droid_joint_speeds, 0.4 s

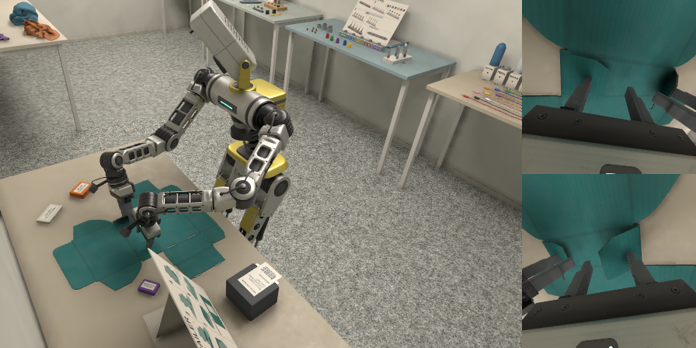R joints 50 -9 -21 55 29 -96 26, 549 9 45, 0 34 -94, 1 -94 -34, 60. L joints 64 27 -68 64 82 -77 31, 549 131 31, 0 -33 -94, 0 -94 33, 59. Torso joints 407. Base. Camera 925 1091 1030, -55 -59 -58, -76 64 7

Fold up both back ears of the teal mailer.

[0.00, -0.03, -0.02, -0.10, -0.02, 0.09, -0.01, 0.45, 0.00, 0.00, 0.00, 0.00, 0.00, 0.00, 0.00, 0.47, 0.000, 0.000, 0.000, 0.000]
